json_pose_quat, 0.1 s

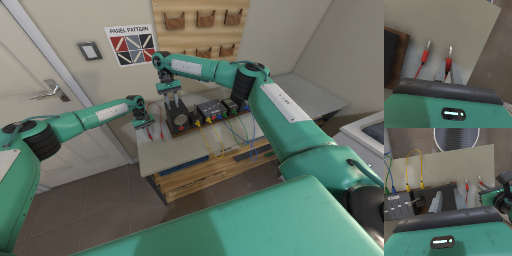R 662 -74 220, -35 -5 -94, -14 99 0, 31. L 653 87 43, -32 -10 -94, -29 96 0, 14. Base. Camera 133 -23 635, 64 -18 -75, -28 -96 0
{"right": {"position": [0.662, -0.074, 0.220], "rotation": [0.179, 0.067, -0.981, 0.013], "gripper": 0.031}, "left": {"position": [0.653, 0.087, 0.043], "rotation": [0.167, 0.144, -0.975, 0.027], "gripper": 0.014}, "base": [0.000, 0.000, 0.000]}

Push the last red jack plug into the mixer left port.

{"right": {"position": [0.668, -0.020, 0.203], "rotation": [0.177, 0.078, -0.981, 0.017]}, "left": {"position": [0.642, 0.122, 0.050], "rotation": [0.164, 0.216, -0.962, 0.038], "gripper": 0.000}}
